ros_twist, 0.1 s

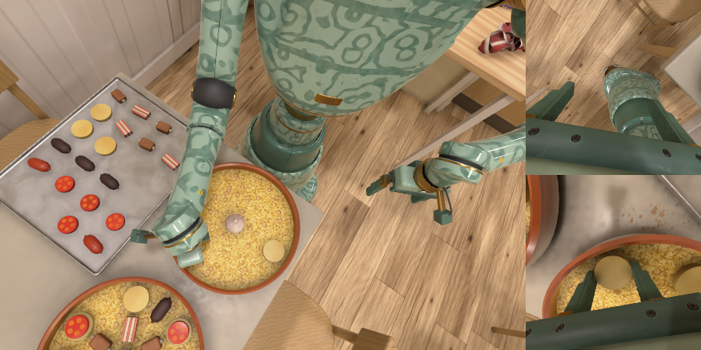R 476 -254 810, 1 0 -100, -92 -39 -1, 51. L 301 217 890, 0 -1 -100, 0 -100 1, 110. Base. Camera 554 -181 1518, -36 10 -93, -12 98 15

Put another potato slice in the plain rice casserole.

right_twist: {linear: {x: 0.001, y: 0.001, z: -0.003}, angular: {x: 0.00, y: 0.00, z: 0.00}}
right_gripper: {position: 0.067}
left_twist: {linear: {x: 0.000, y: 0.000, z: 0.000}, angular: {x: 0.00, y: 0.00, z: 0.00}}
left_gripper: {position: 0.110}
cmd_vel: {linear: {x: 0.000, y: 0.000}, angular: {z: 0.00}}
